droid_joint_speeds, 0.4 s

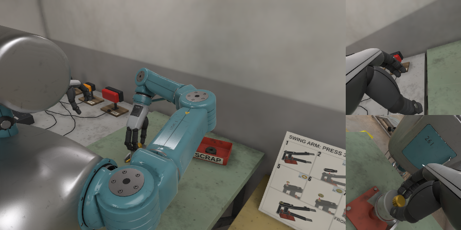R joints 107 14 -95 70 130 -105 -113, 459 -76 976, 0 0 -100, -99 12 0, 30, tips 15 24 124, 21 70 126, 4 69 126. L joints 75 50 -46 123 48 -86 68, 555 200 1042, 22 -24 -95, -97 -13 -19, 70, tips 16 -4 124, 22 -89 125, 4 -89 125. Torso joints 245. Base. Camera -172 -392 1460, 84 26 -47, 30 -95 1

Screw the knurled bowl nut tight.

[0.00, 0.01, 0.01, 0.01, 0.01, 0.02, 0.04, 0.95, 0.001, 0.019, 0.000, 0.000, -0.024, 0.000, 0.000, -0.024, 0.000, 0.00, 0.00, 0.00, 0.00, 0.00, 0.00, 0.00, 0.27, 0.000, 0.000, 0.000, 0.000, 0.000, 0.000, 0.000, 0.000, 0.000, 0.000, 0.000, 0.000, 0.000]
